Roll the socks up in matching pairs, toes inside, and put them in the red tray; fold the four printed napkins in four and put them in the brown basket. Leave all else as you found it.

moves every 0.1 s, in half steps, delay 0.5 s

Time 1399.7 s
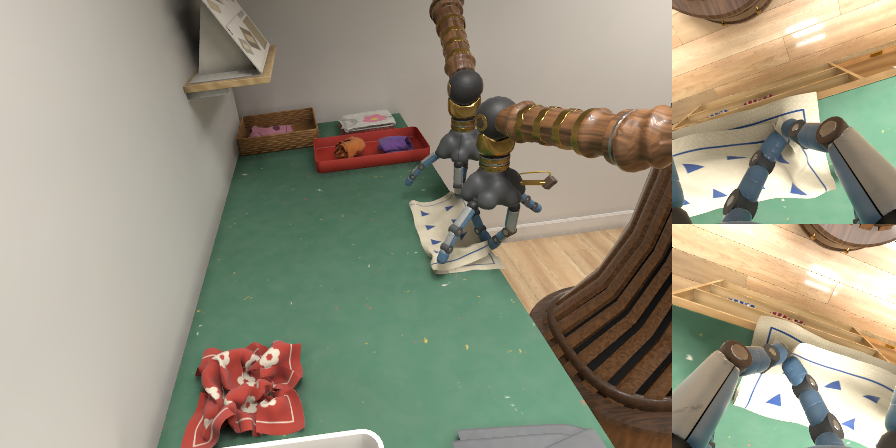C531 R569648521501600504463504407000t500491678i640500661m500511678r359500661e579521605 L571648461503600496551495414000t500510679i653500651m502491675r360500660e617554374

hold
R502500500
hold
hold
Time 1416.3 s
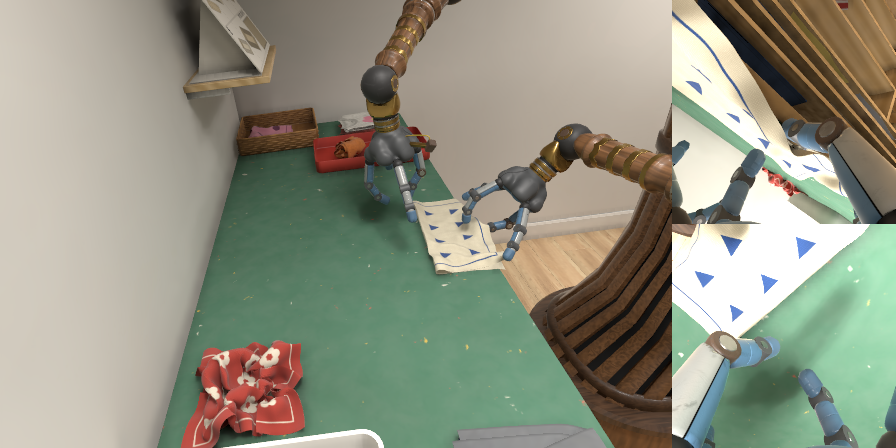C531 R525635502514599501401514492038t500480679i640500661m500537679r359500661e571525580 L573656488429571495570571506036t500510679i639500661m500455679r360500660e658591395

Lm500507501
Lm500507501
Lm500507501
Lm500507501
Lm500507500
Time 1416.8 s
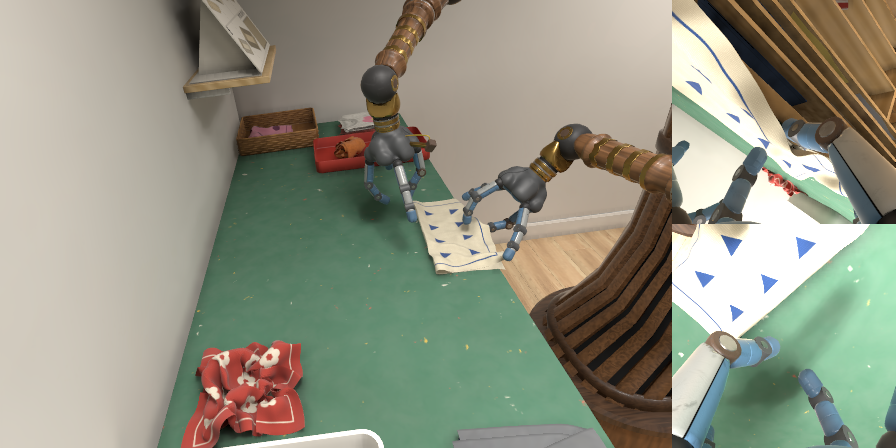C531 R525635502514599501401514492038t500480679i640500661m500537679r359500661e571525580 L573656488429571495570571506030t500510679i639500661m500461681r360500660e658591395

Lm500508500
Lm500508499
Lm500509499
Lm500511497
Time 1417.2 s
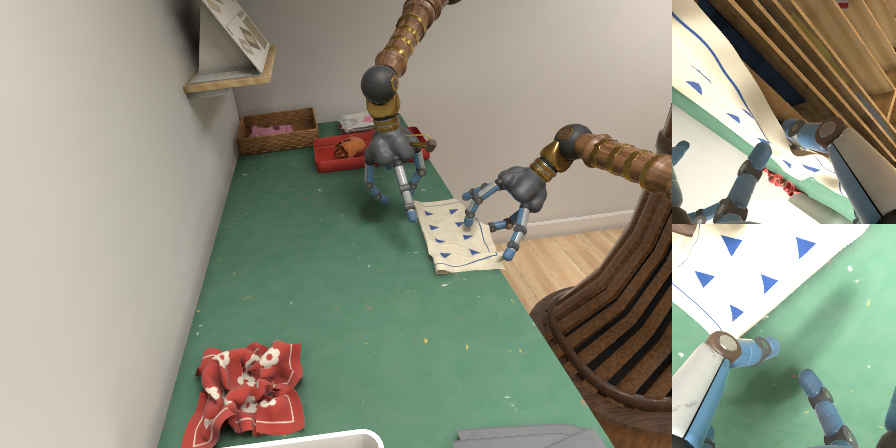C531 R525635502514599501401514492038t500480679i640500661m500537679r359500661e572525580 L573656488429570495570571506022t500510679i639500661m500468682r360500660e658591395

Lm500511496
Lm500512495
Lm500510496
R513506491498500502500
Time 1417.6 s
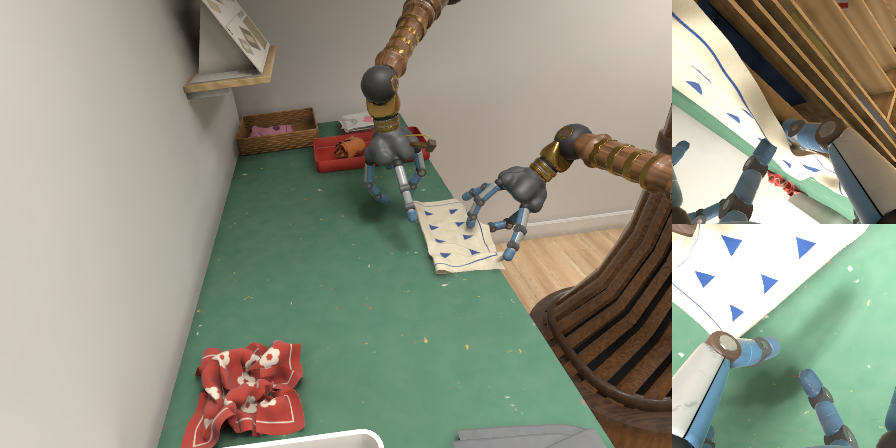C531 R525635502514599501401514492038t500480679i640500661m500537679r359500661e572525580 L573656488429570495570571506014t500510679i639500661m500477682r360500660e658591395

R528514476498500506500e499502492
R540518467499500508500
R540516467501500510500
R540520467501500510500
